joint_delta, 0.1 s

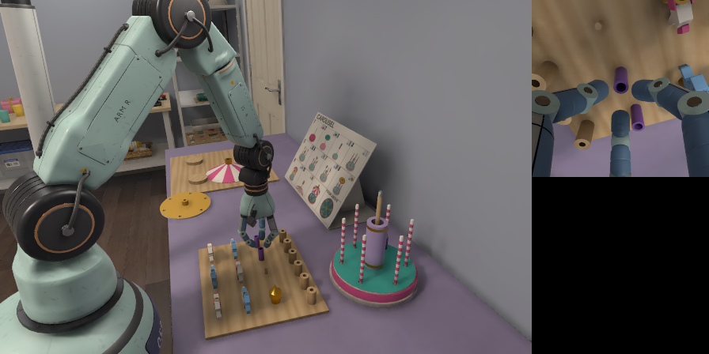R joints -27 32 120 -7 23 -91, 364 194 73, 0 0 -100, -58 82 0, 25, tips 0 -21 147, 17 10 147, -18 10 147. Torso joints 304. Base. Camera 186 -549 616, 24 87 -42, 96 -29 -5

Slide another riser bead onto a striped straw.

R501519498495483505499t500501500i500500500m500500500 B500500500
